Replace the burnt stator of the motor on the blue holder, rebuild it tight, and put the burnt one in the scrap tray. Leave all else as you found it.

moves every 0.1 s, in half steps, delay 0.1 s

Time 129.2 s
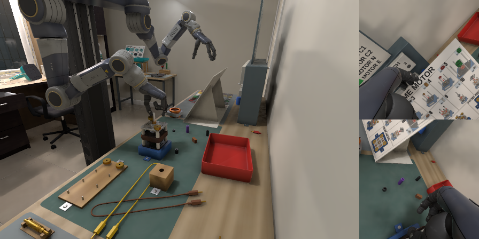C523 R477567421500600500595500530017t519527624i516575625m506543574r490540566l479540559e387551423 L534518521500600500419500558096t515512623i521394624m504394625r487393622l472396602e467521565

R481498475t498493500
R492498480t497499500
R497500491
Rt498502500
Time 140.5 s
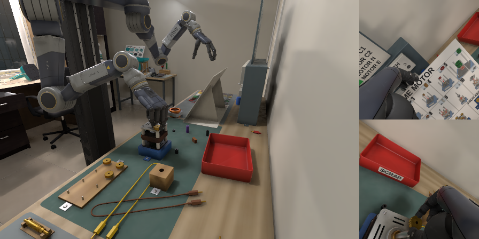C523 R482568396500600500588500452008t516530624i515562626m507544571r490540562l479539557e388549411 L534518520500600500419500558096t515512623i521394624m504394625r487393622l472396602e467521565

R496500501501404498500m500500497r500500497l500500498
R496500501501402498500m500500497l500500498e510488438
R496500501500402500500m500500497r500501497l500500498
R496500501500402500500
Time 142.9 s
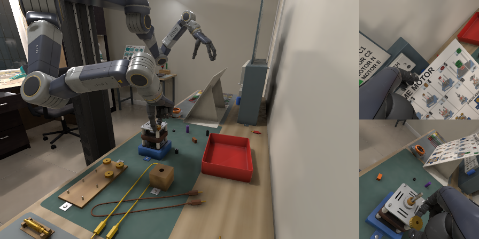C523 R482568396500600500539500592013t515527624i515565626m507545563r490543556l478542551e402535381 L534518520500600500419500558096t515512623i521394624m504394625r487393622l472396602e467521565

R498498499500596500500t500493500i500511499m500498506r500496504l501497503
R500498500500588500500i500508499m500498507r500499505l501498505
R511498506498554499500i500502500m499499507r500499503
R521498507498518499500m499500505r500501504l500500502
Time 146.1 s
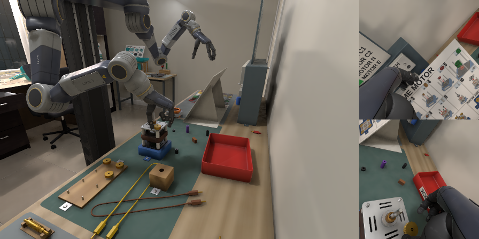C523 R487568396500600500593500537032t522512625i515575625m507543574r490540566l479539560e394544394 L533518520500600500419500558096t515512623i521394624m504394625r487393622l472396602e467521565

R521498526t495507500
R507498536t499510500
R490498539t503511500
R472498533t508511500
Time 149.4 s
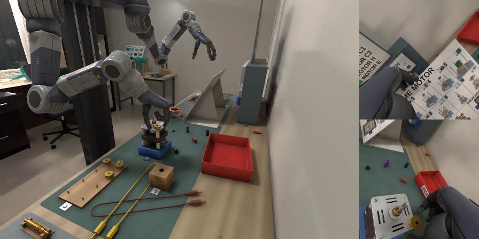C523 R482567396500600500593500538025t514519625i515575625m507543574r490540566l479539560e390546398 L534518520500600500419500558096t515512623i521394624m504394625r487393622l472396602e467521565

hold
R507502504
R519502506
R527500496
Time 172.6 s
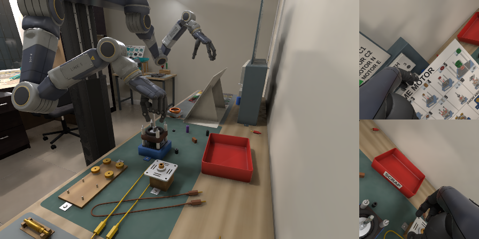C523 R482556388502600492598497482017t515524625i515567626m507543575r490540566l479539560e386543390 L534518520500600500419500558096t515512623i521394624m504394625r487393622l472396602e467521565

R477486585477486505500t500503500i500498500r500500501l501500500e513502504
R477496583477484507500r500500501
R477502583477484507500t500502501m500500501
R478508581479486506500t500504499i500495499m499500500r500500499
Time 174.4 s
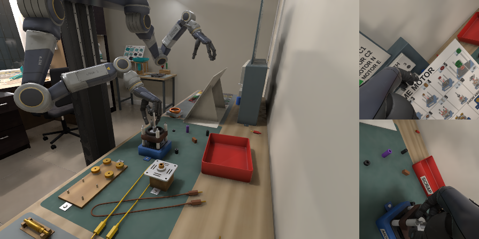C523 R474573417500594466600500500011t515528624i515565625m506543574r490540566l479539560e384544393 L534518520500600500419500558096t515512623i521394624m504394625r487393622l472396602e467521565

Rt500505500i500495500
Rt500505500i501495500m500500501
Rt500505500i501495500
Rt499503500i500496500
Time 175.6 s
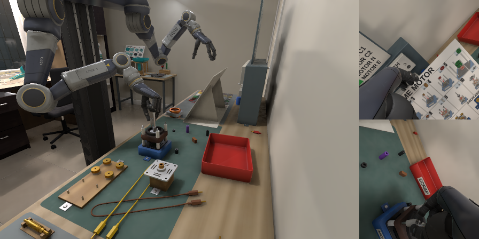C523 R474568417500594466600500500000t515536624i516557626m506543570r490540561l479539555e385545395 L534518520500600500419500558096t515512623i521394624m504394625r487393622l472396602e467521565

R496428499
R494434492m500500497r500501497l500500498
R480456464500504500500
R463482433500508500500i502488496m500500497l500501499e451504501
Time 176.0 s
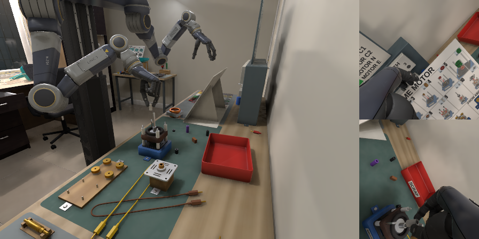C523 R474553416500594466600500500000t515536624i516558626m507544566r490540558l479539553e394545396 L534518520500600500419500558096t515512623i521394624m504394625r487393622l472396602e467521565

R453500418501510498500e425500497
R453510418501510498500t502511497m500501498r499501499l500501499e423490484
R455522418500510500500e419476465
R457532419499510502500e415466464
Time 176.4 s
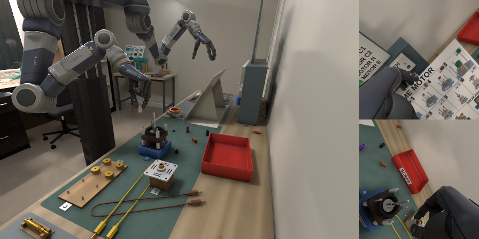C523 R465552398498594466600499493000t515536624i516557626m507544563r490541557l479541551e375543392 L533518520500600500419500558096t515512623i521394624m504394625r487393622l472396602e467521565

R456542423499512502500m500501500r500502499l500501500e414464474
R457550425500514500500
R460552428500512500500
R461554431500512500500
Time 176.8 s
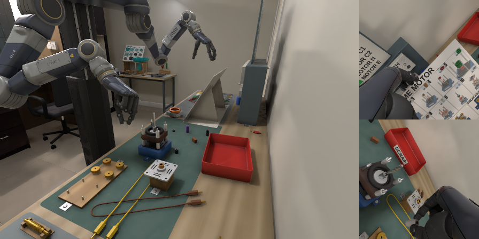C523 R457560383495594466599500485001t515536624i516557626m507545563r490543556l478542551e362537388 L534518520500600500419500558096t515512623i521394624m504394625r487393622l472396602e467521565

R461556431500510500500e444462490
R461556431501510498500e451452476
R461554431501512498500e461446464
R461552431500510500500e472460476
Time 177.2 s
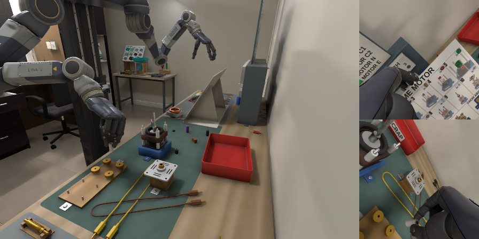C523 R449573368492594467597500477001t515536624i516557626m507545563r490543556l478542551e350528385 L533518520500600500419500558096t515512623i521394624m504394625r487393622l472396602e467521565

R468546441500508500500e481480494
R474534456498508499500
R485518476
hold
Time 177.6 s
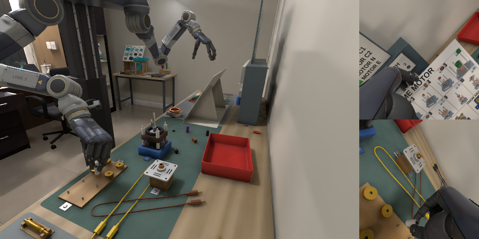C523 R442583354489594468595500470001t515536624i516557626m507545563r490543556l478542551e345523382 L533518520500600500419500558096t515512623i521394624m504394625r487393622l472396602e467521565

R498500499
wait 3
R499498502
hold
R499498502
hold
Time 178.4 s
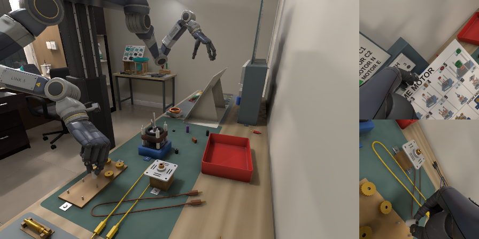C523 R442583354490594467595500470001t515536624i516557626m507545563r490543556l478542551e345523382 L533518520500600500419500558096t515512623i521394624m504394625r487393622l472396602e467521565

hold
R499518502
R500536500
R500536500
R498526499t503512496i501489496
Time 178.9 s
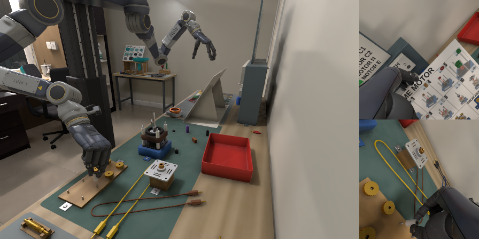C523 R442588354489594467595500470001t515536624i516557626m507545563r490543556l478542551e346525384 L533518520500600500419500558096t515512623i521394624m504394625r487393622l472396602e467521565

R497520501
R497516501
R497508501
hold
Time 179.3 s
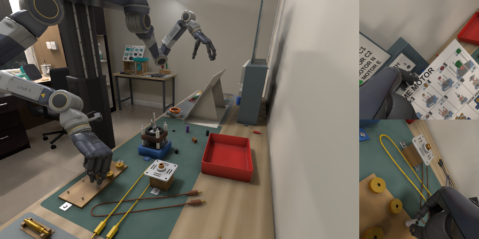C523 R442592354489594467595500470000t517536624i516557626m507545563r490543556l478542551e346526385 L533518520500600500419500558096t515512623i521394624m504394625r487393622l472396602e467521565

hold
Rt501506498i501494498
Rt500499500i500499500
Rt500498500i500501500
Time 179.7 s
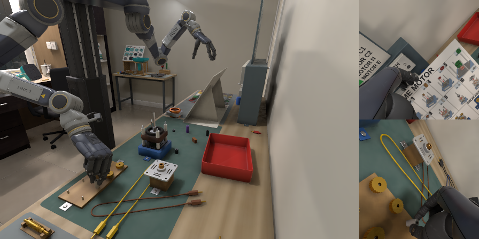C523 R442593354490594467595500470001t516535624i516558626m507545563r490543556l478542551e346526385 L533518520500600500419500558096t515512623i521394624m504394625r487393622l472396602e467521565

R498494499t500498500i500503500
R501466503t500497500i499504500
R505434510t500495500i499506500m500500502r500499502l500499501
R524424531500504500500t499496500m500498506r500497503l500500503
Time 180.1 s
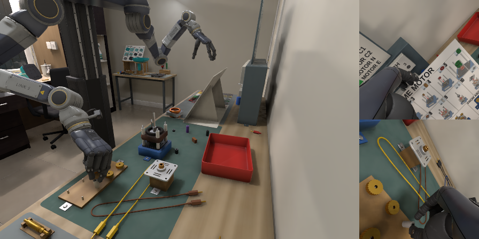C523 R443585355490594467595500470008t516531625i515562626m507545563r490543556l478541551e346524383 L533518520500600500419500558096t515512623i521394624m504394625r487393622l472396602e467521565

R542430553500508500500t499497500m500499504r500499505l500499503
R554436566500510500500m500499507r500499503l501497504
R559440570500512500500r500501505l501498505
R559444572500512500500m499500505r500499505
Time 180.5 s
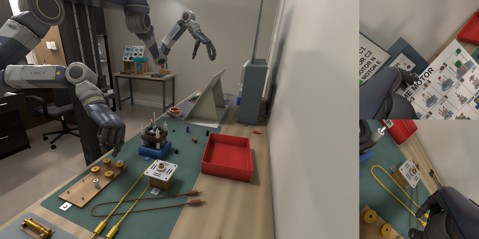C523 R454571368488594468593500463011t515528624i515565626m507543571r490541561l478539556e358533384 L533518520500600500419500558096t515512623i521394624m504394625r487393622l472396602e467521565

R557446571500512500500
R551452565500510500500m500500502r500500502l500500502
R545458557500510500500m500500501r500500501e593536536
R543464554499508502500e591520523
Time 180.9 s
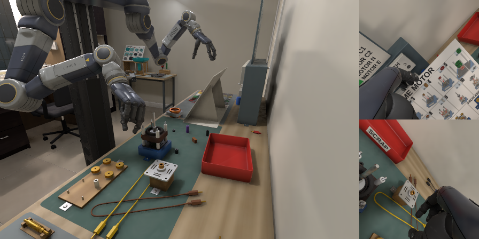C523 R464562381486594470590500456011t515528624i515565626m506543574r490541565l478539559e375541388 L534518520500600500419500558096t515512623i521394624m504394625r487393622l472396602e467521565

R544468558499506502500e594498495
R549468562498506499500e600484478
R558476569501508498500e609476483
R563486577501510498500e612472498
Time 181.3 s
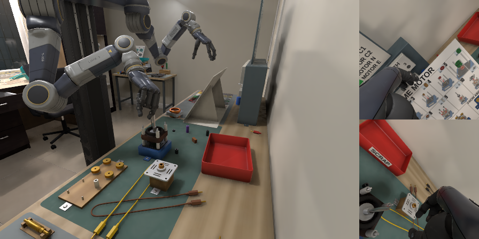C523 R475555393483594470587500451011t515528624i515565626m506543574r490540566l478539560e395542389 L534518520500600500419500558096t515512623i521394624m504394625r487393622l472396602e467521565

R562500581500510500500e604472515
R558512575500508500500e586476526
R538530550501506498500
R513546519501502498500
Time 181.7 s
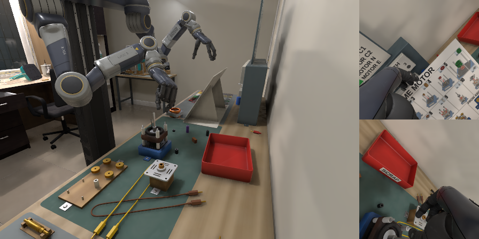C523 R488556410481594472583500444011t515528624i515565626m506543574r490540566l478539560e418536392 L534518520500600500419500558096t515512623i521394624m504394625r487393622l472396602e467521565

R497554501
R494554498
R496552501
R498548499
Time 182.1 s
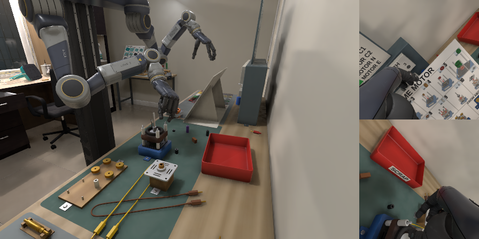C523 R488569411481594472583500444011t515528624i515565626m506543574r490540566l478539560e414539396 L533518520500600500419500558096t515512623i521394624m504394625r487393622l472396602e467521565

R498532499
hold
hold
hold
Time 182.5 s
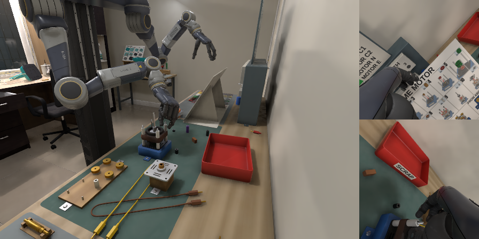C523 R489573411481594472583500444011t515528624i515565626m506543574r490540566l478539560e412540396 L534518520500600500419500558096t515512623i521394624m504394625r487393622l472396602e467521565

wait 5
R496498499t500505500i501493500
hold
R496500499t500505500i501493500
Rt500505500i501493500
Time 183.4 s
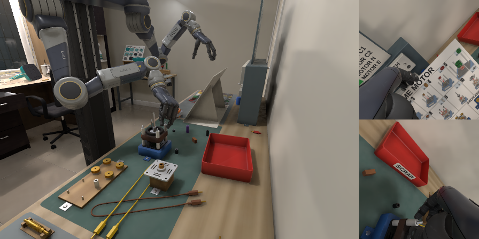C523 R488573411481594472583500444004t515532625i516560626m506544574r490540566l478539560e412541396 L534518520500600500419500558096t515512623i521394624m504394625r487393622l472396602e467521565

Rt500505500i500498500
Rt499501500i500496499
Rt500505498i501492497m500500499l501500499
Rt501509497i502487496m500500497r500500497l501500497
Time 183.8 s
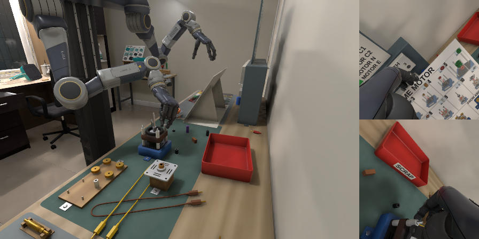C523 R488573411481594472583500444002t515534625i516558627m506544574r490540566l478539560e412541396 L534518520500600500419500558096t515512623i521394624m504394625r487393622l472396602e467521565

Rt501512496i502485495
R496494499t501511496m500500497r500500497l501500497
R496474501i502487495m500500497r500500497l501501497e514492490
R497450501m500500497
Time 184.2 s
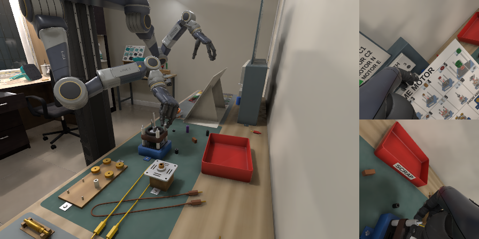C523 R488571411481594472583500444000t515535624i516557626m506544570r490540562l479539556e413540395 L534518520500600500419500558096t515512623i521394624m504394625r487393622l472396602e467521565

R498434499m500500497r500500497l500500498
R496428501m500500497r500500497l500500498
R496426501
R493430496m500500497r500501498l500501498
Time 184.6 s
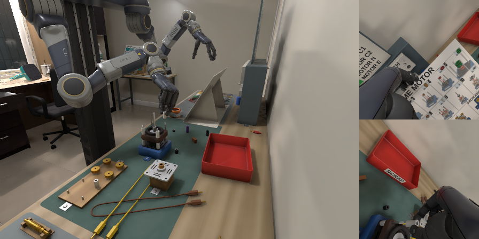C523 R488558411481594472583500444001t515534624i516556626m506544567r490540559l479540553e417537394 L534518520500600500419500558096t515512623i521394624m504394625r487393622l472396602e467521565

R466454470
R434482445e439516474
R417498431m500501498r499501499l500501499e411526477
R417506431e399528493
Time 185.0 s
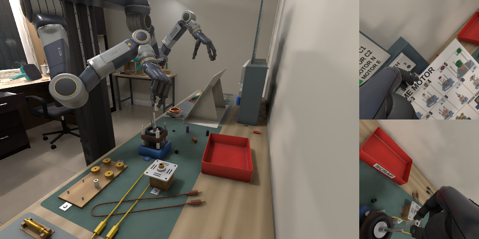C523 R479550403481594472583500444001t515534624i516556626m506544564r490541557l479541552e414537390 L534518520500600500419500558096t515512623i521394624m504394625r487393622l472396602e467521565

R425516440
R433526447r500501499e398534543
R441530454e405532560
R452528459e421514542
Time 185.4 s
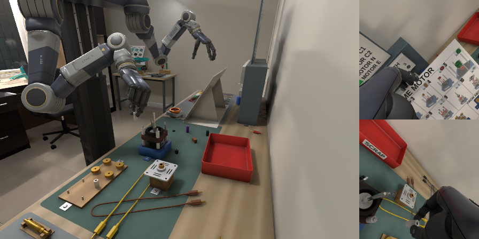C523 R464555390481594472583500444001t515534624i516556626m506545563r490542556l478541551e391544393 L533518520500600500419500558096t515512623i521394624m504394625r487393622l472396602e467521565

R457528463498502499500e431494499
R456532461e428472456
R444544452e411450431
R432554444e397436435
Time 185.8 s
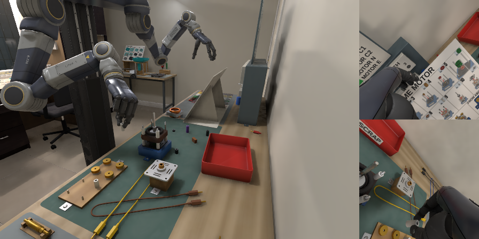C523 R455561381482594471583499444001t515534624i516556626m506545563r490542556l478541551e374543394 L534518520500600500419500558096t515512623i521394624m504394625r487393622l472396602e467521565

R426558442e395434460
R427558445e406432474
R429556448e422416462
R433554447e441410454
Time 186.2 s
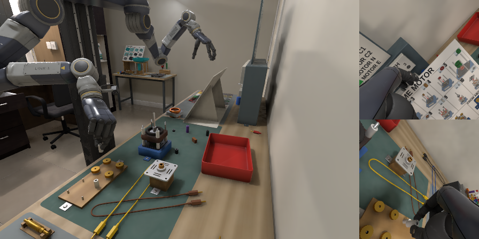C523 R440574369481594472583500444001t515534624i516556626m506545563r490542556l478541551e352529383 L533518520500600500419500558096t515512623i521394624m504394625r487393622l472396602e467521565

R444546452e457430471
R457534465500502500500e473454485
R476518482e489476490
R491504495e497492495
